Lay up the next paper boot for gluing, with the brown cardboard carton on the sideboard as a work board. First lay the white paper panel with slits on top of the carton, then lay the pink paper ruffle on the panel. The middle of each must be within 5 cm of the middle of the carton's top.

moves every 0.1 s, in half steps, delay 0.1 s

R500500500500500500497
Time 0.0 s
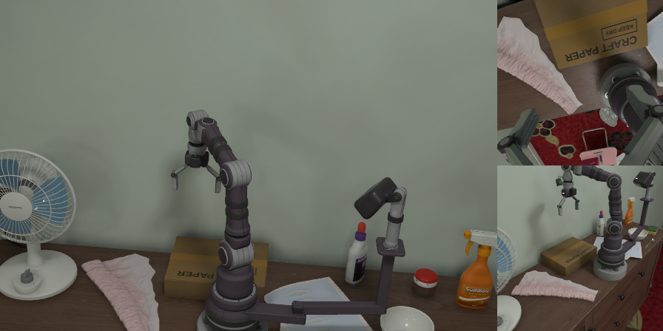C528 R474718629500600500600500491092e496684589

R509508506500506500500
R526520515498514500490
R546538526496526497500
R567554536494538497490
R580564541492546497500
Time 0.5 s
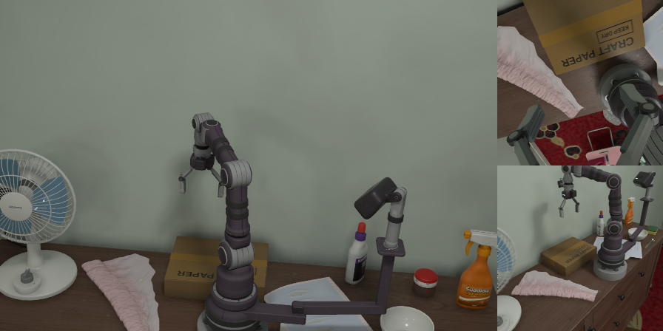C528 R481724633501600498597499476076e497684589

R588570540492550499490
R591570536492550499500
R594572533491552496489
R595572525492550490500
R597570515489546482488
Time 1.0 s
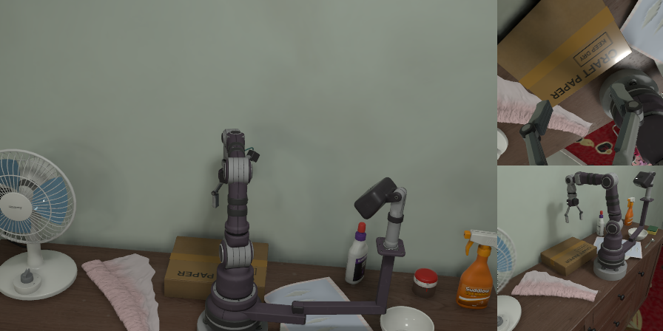C528 R500739640501600491583494444061e498685596

R597570505488544478500
R600570497486542473488
R599570491484540473500
R596570487483540473489e512530559
R590568485480540474500
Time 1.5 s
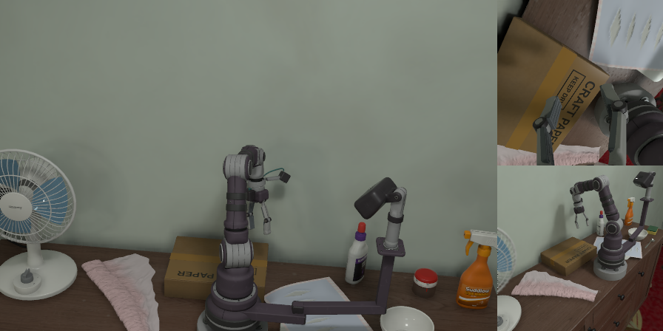C528 R520753639514596477561474425040e498689606

R584570486478540476500
R581578488479536480500
R583594490480532484500
R574598495484528487500
R557590498485522491500
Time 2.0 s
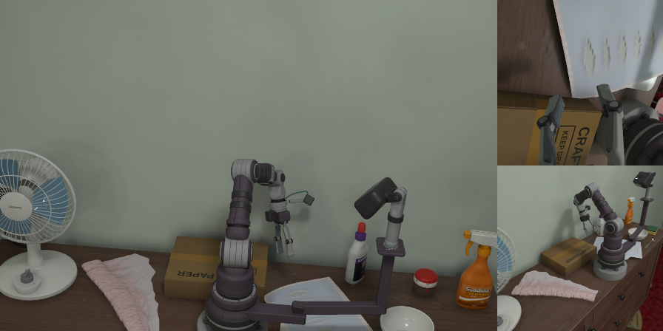C528 R536771637517590460537456418040e505701621

R536564500491516494500
R518536501494508497500
hold
hold
R500502500
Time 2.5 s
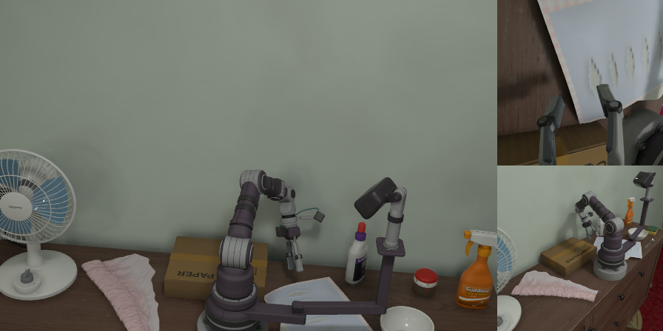C528 R539777637517588456532453418040e508709625

hold
R500504498
R505516495500504500500
R510530492500506500500
R510542488
R508548487
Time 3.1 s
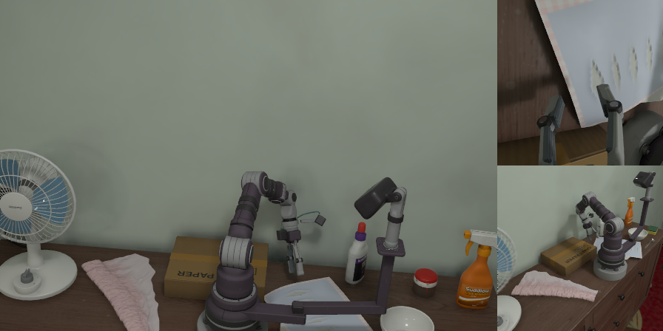C528 R541781635516588456530453417040e510711626

R507544485
R507536483500500500494
R507524483
R504514487500500500478
R504508491
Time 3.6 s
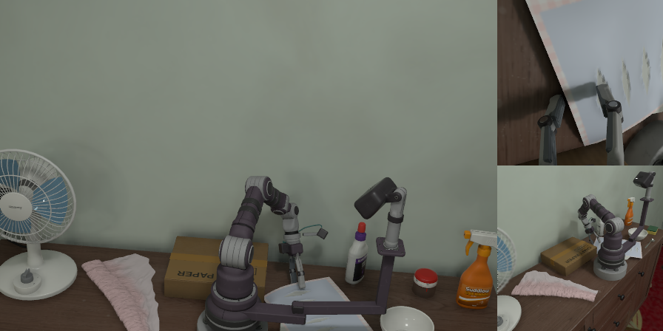C528 R542788632516588456530453417028e512714627

R501506496
hold
R500504500502500500490
R500504500502500500490
R500504500502500500492
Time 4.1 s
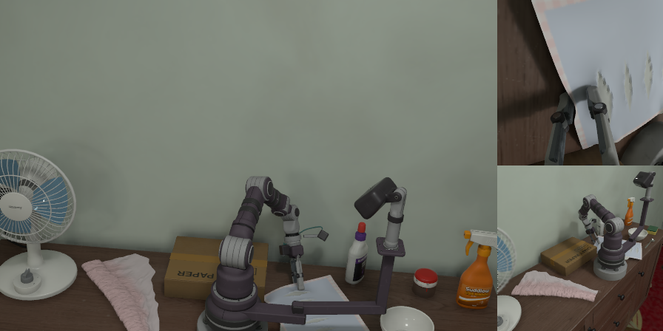C528 R542788632516588456530453417008e512713627

R500504500500500500495
hold
hold
hold
hold
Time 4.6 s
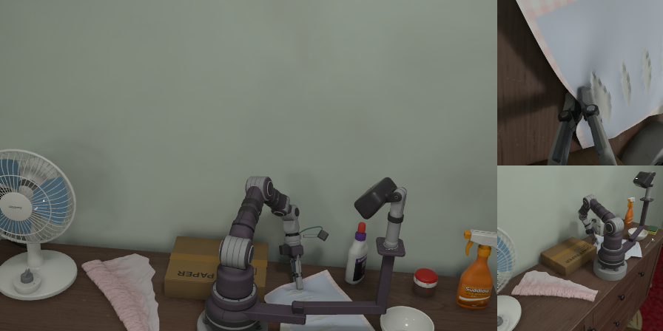C528 R542788632516588455530452417003e512714627

hold
hold
hold
hold
hold
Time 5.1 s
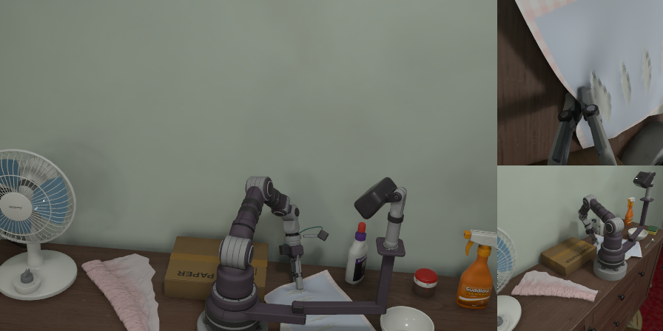C528 R542788632516588455530453417003e512714627

hold
hold
hold
hold
hold
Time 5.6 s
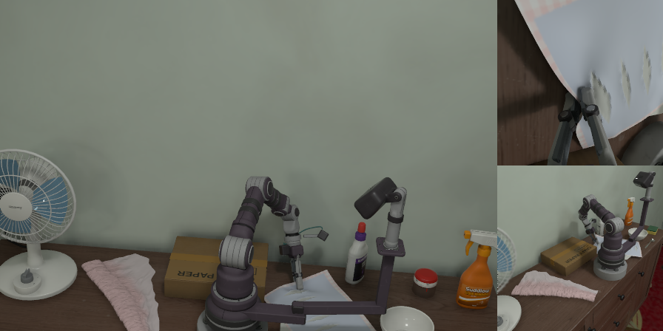C528 R542788632516588455530453417003e512714627

hold
hold
hold
hold
hold
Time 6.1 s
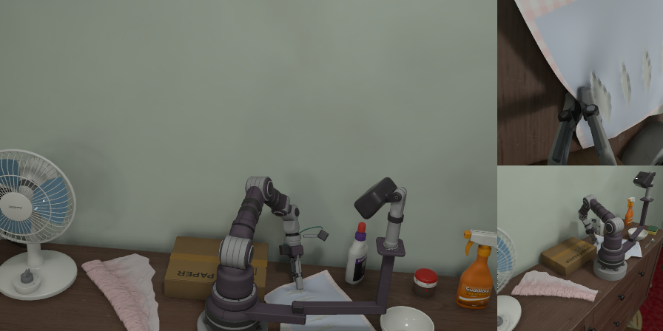C528 R542788632516588455530453417003e512714627

hold
hold
hold
hold
hold
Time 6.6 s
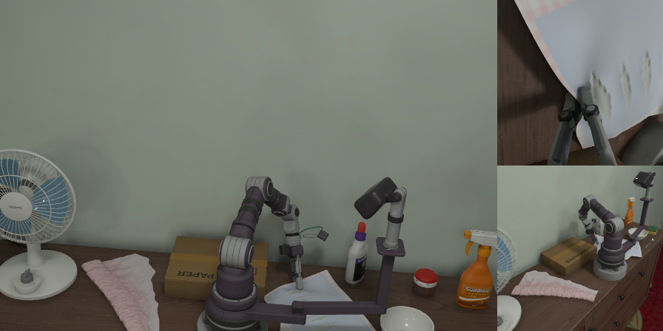C528 R542788632516588455530453417003e512714627

hold
hold
hold
hold
hold
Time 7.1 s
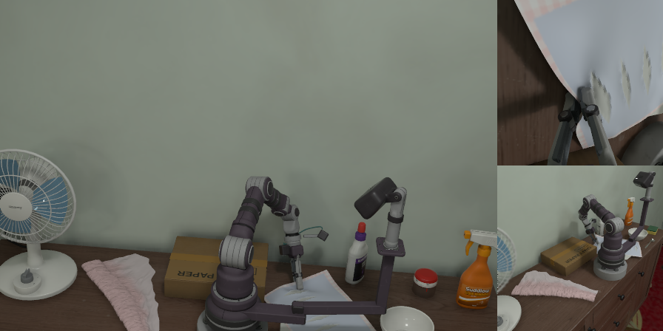C528 R542788632516588455530453417003e512714627

hold
hold
hold
hold
hold
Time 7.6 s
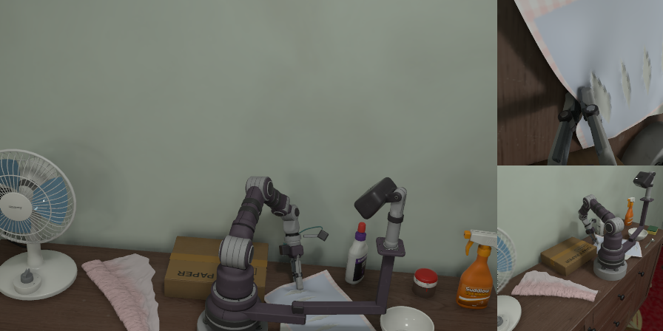C528 R542788632516588455530453417003e512714627

hold
hold
hold
hold
hold
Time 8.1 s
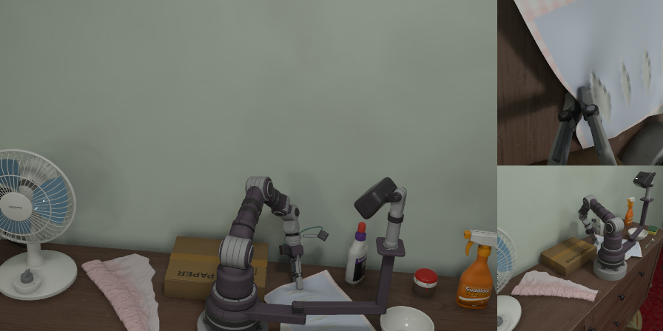C528 R542788632516588455530453417003e512714627

hold
hold
hold
hold
hold
hold
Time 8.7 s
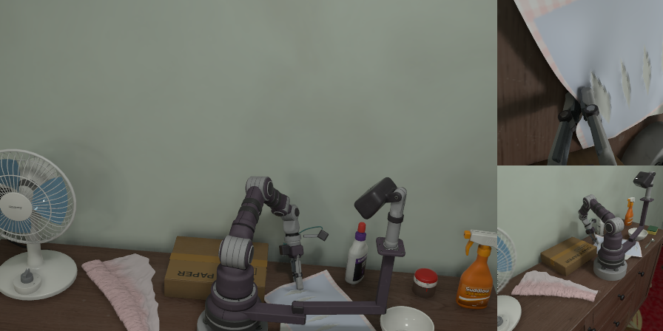C528 R542788632516588455530453417003e512714627

hold
hold
hold
R513502498
R523500498
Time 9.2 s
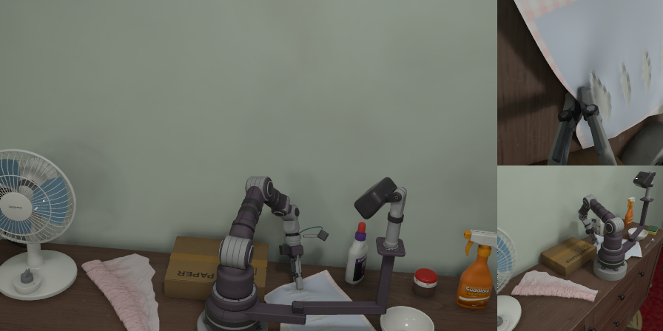C528 R542788632516588455530453417003e512714627

R527486499
R520466500
R511436504
R503412505
R501410506
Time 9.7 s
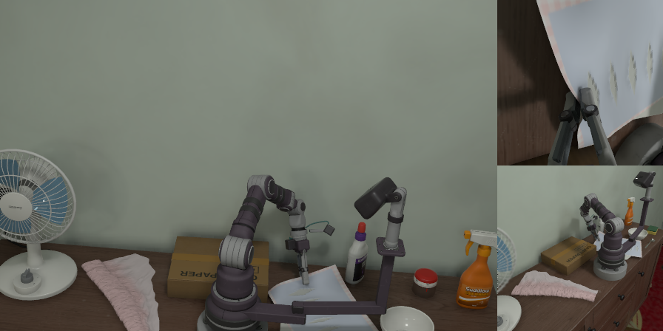C528 R546778632516588456530453417002e512710625

R497422506
R499450504500500500500
hold
hold
hold
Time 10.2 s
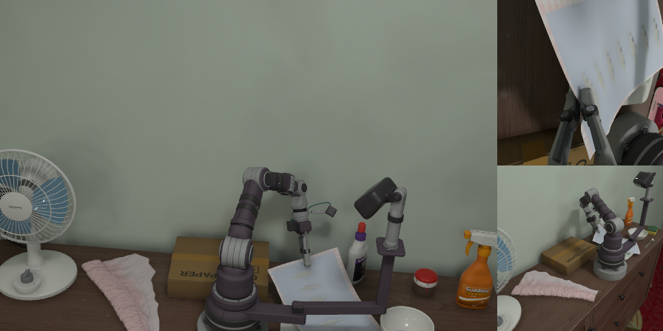C528 R546769633516588456530453417002e510705623

hold
R483480503500492500500
R466458508500484500500
R445428515500472500500
R428410518500464500500
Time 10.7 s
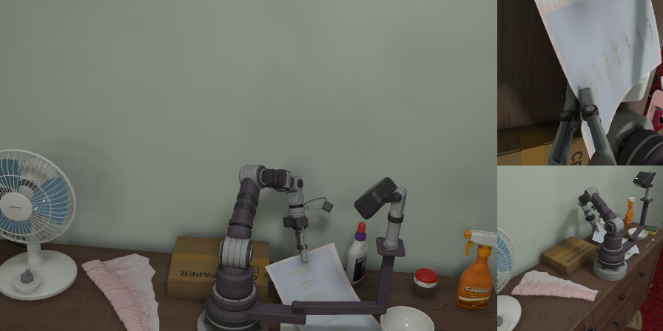C528 R541764634519588457536453419002e505701621

R415402520500458500500
R407404520500454502500
R407416518498452502500
R410428516498452502500
R410442516498452500500
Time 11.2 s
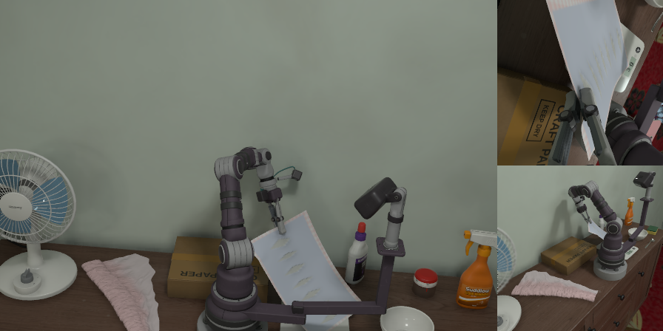C528 R522744638533588466561453437002e490694612

R410452516500452500500
R408466516500450500500
R406478516500450502500
R404494513498450502500
R400506513498450500500
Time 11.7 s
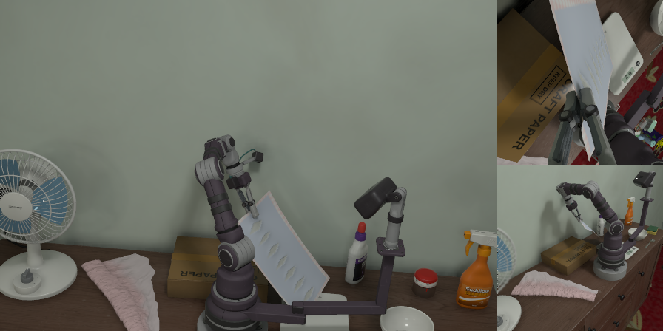C528 R505739641541588478578453459002e480692605

R401520511500450500500
R399530510500452500500
R395542508500454502500
R391552509500458502500
R387564506500464502500
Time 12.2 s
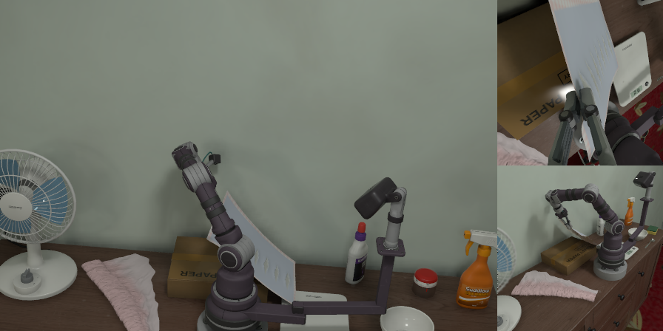C528 R482746643547588494587453489002e474694602

R385574506500470502500
R393582505500476502500
R404584505502482502500
R418584504
R428582504500494502500
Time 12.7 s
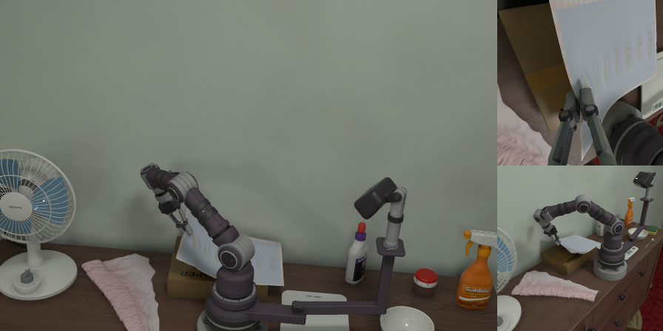C528 R464760644548588500588452501002e465705606

R443574502
R455564502
R471544501
hold
hold
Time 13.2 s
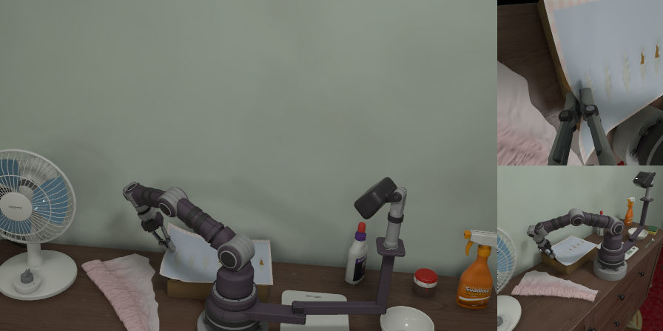C528 R455772645547588500588453502002e461716609

hold
hold
R500500500502500500538
hold
hold
hold
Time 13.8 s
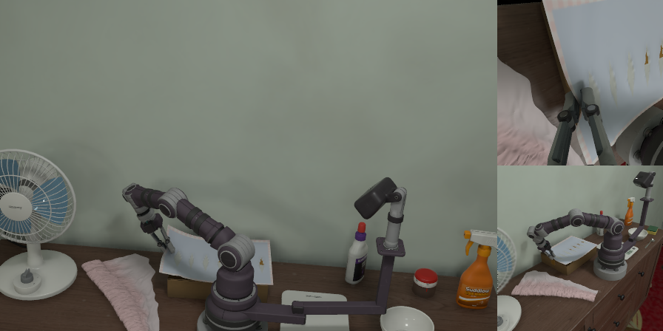C528 R455772645547588501588453502010e461715609

hold
hold
hold
hold
hold
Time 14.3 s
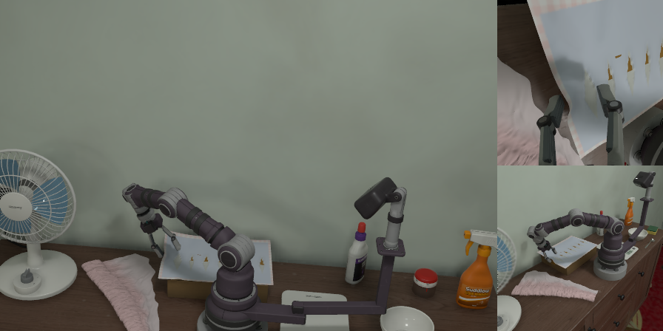C528 R455772645547588501588453502040e461715609

hold
R486480500498498510507
R472462499499494518517
R454446496499490528500
R443446490498484534525
R431464480496478536500
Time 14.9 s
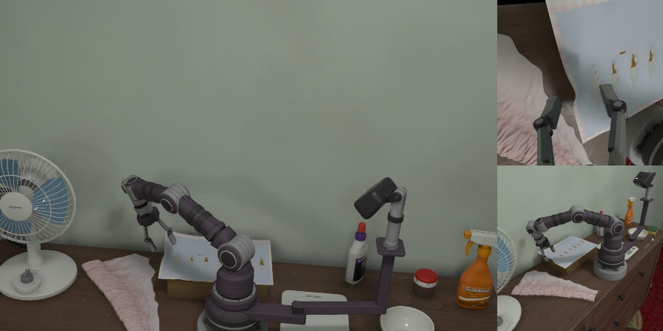C528 R449765644535594502593465506053e463710608

R424484472496472534520
R421504466494468532500
R419514463494466532510
R421526462493464529500
R421538462491464527500
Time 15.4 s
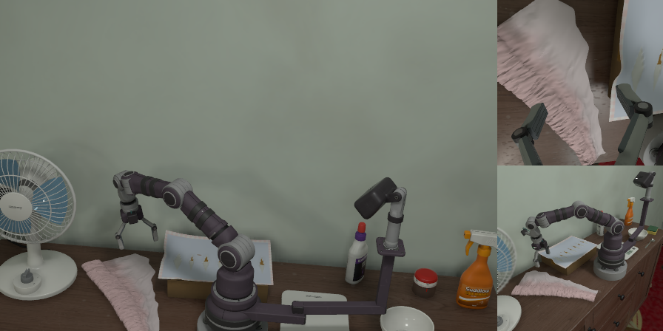C528 R433765637512599504595487528080e464708607

R421560462492466521500
R423576464493468517500
R437578468494474511500
R453566477497480508500
R472544487
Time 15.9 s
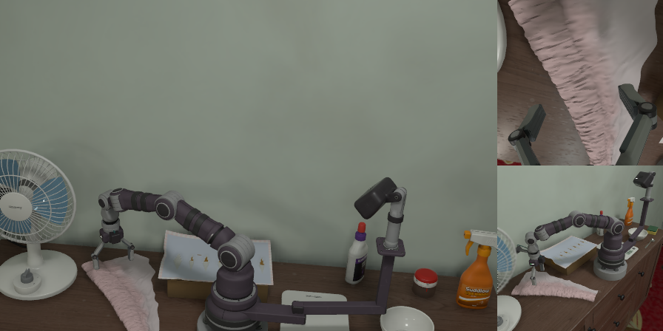C528 R419779630501600500588499548080e458719607

R487522494499494504500
hold
R498502500
hold
hold
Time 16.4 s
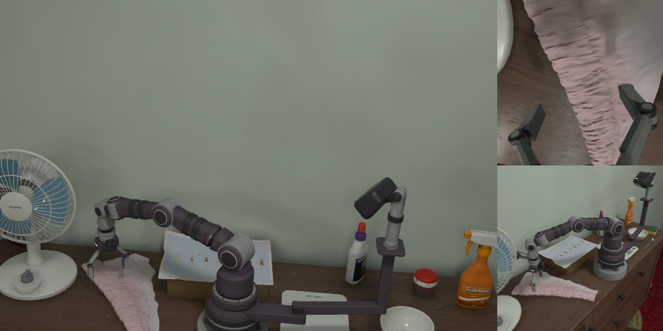C528 R417781630500600500587500550080e458721607

hold
R500516500500502500500
R500532500
R502548500500504500500
R502554502500506500500
R502552502
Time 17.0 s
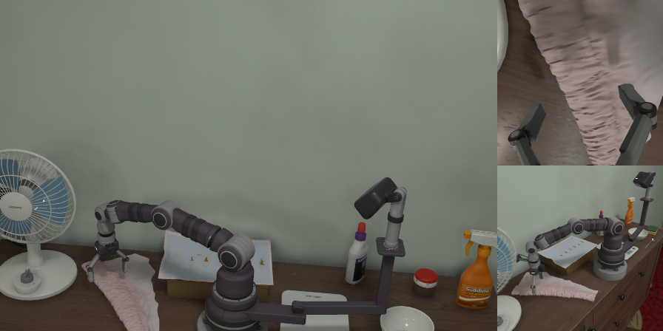C528 R418787630500600500588500548080e457725607

R500546500500506500484
R500526500
R500508500500502500469
R500494500
R500490500500500500460
